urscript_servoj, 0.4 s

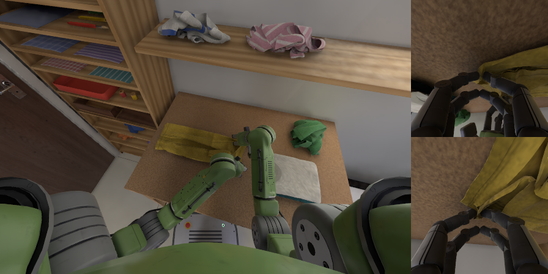R joints 2 -27 47 92 36 -98 -71, 522 -183 826, 51 9 -85, -17 98 0, 3, tips 18 -11 144, 18 8 143, -18 8 143, -18 -7 143. L joints -52 -21 40 95 28 -99 -56, 371 -152 826, 36 -38 -85, 74 68 0, 3, tips 18 12 143, 18 -7 142, -18 -6 142, -18 7 142. Torso joints 667. Base. Head 0 57. Camera 101 -1 1500, 54 0 -84, 0 -100 0
servoj([0.0266, -0.4682, 0.8268, 1.6024, 0.6295, -1.7096, -1.2364]) # right
rq_move(249) # right
set_thumb([0.018, -0.011, 0.144]) # right
set_index([0.018, 0.008, 0.143]) # right
set_middle([-0.018, 0.008, 0.143]) # right
set_ring([-0.018, -0.007, 0.143]) # right
servoj([-0.9016, -0.3673, 0.7031, 1.6533, 0.4862, -1.7295, -0.9725]) # left
rq_move(249) # left
set_thumb([0.018, 0.012, 0.143]) # left
set_index([0.018, -0.007, 0.142]) # left
set_middle([-0.018, -0.006, 0.142]) # left
set_ring([-0.018, 0.007, 0.142]) # left
set_torso([0.667])
set_base([0.000, 0.000, 0.0000])
set_head([-0.0008, 0.9996])

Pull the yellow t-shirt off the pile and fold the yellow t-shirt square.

rq_move(205) # right
set_thumb([0.018, -0.020, 0.147]) # right
set_index([0.018, 0.022, 0.148]) # right
set_middle([-0.018, 0.019, 0.147]) # right
set_ring([-0.018, -0.019, 0.147]) # right
servoj([-0.9011, -0.3668, 0.7027, 1.6529, 0.4866, -1.7286, -0.9730]) # left
set_thumb([0.018, 0.012, 0.145]) # left
set_index([0.018, -0.008, 0.144]) # left
set_middle([-0.018, -0.008, 0.145]) # left
set_ring([-0.018, 0.009, 0.145]) # left
